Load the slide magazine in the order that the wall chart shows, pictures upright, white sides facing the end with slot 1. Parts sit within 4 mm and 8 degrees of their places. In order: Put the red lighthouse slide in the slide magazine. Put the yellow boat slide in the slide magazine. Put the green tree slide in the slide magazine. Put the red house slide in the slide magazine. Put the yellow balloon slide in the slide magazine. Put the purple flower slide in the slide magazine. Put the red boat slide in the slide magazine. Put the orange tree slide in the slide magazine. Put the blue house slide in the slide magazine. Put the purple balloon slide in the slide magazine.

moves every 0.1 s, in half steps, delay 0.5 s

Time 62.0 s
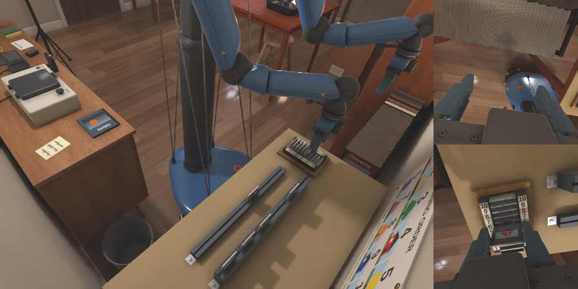C548 R601659403500600500431500427049e523599421 L671633457500600500431500427094e602596490

R500528500
R500524500
R500518500
R500510500
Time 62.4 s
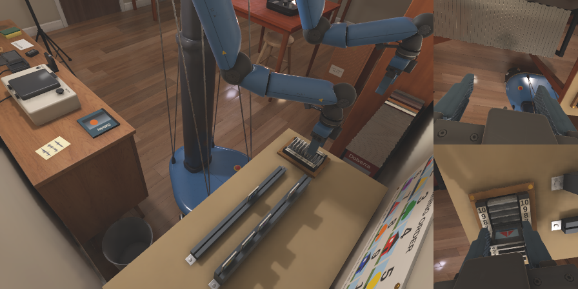C548 R601666403500600500432500427049e524599421 L672633457500600500431500427094e602596490

R500506500500500500513
hold
R498500500
hold
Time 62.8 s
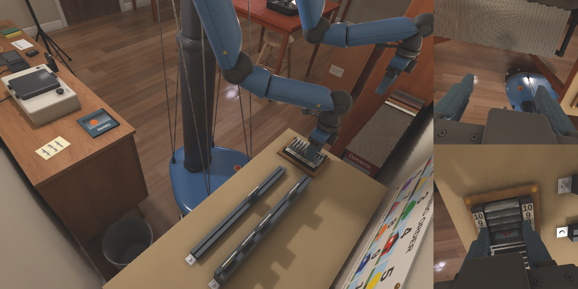C548 R601671403500600500432500427049e525598421 L672633457500600500431500427094e602596490

hold
hold
hold
hold
